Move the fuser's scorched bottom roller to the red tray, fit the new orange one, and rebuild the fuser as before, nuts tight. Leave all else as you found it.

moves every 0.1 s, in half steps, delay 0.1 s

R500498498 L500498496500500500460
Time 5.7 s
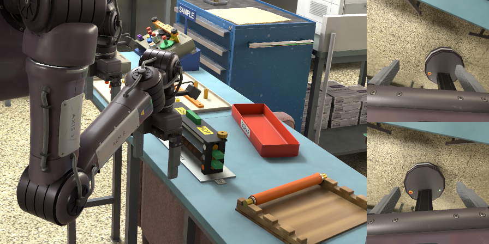C521 R495635538500600500564500423110e458611461 L458632614500600500564500423110e391533624

L499498494500528500460
L499496492500570500460
R498500496 L499494488500596500500
L498492484500604500460e508482499
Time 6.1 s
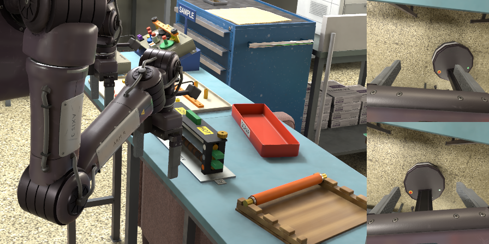C521 R495635538500600500564500423110e458611462 L458631613500600500524500403090e391532623

L498492480502604500460e510480499
L498490476502604500466e510482499
L497488472500604500500e512482497
L497488468500604500500e512484497
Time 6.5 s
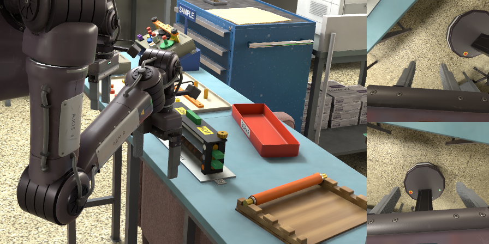C521 R495635538500600500564500423110e458611461 L457629608500600500447500415042e393528623

L498486466500604500500e512484497
L496486463500604500500e510480497
L496484461500604500500
L498484460500604500500
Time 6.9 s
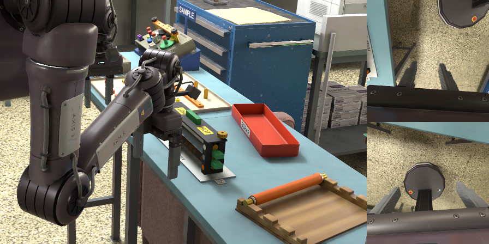C521 R495635538500600499564500423110e458611462 L457627601500600500402500478042e395524622

L496486461500604500500
L496486461500604500500e519480494
L496484461500604500500e521474492
L496484461500604500500e523476490
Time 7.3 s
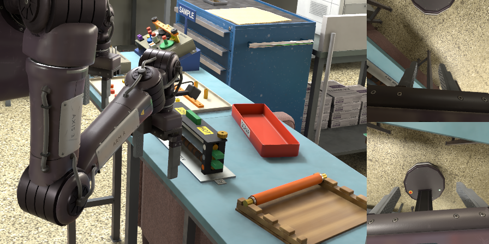C521 R495635538500600500564500423110e458611462 L456623593500600500416500555042e398519621

L498486462500604500500
L498484462500604500500
L496484459500604500500
L496484461500604500500e523478488
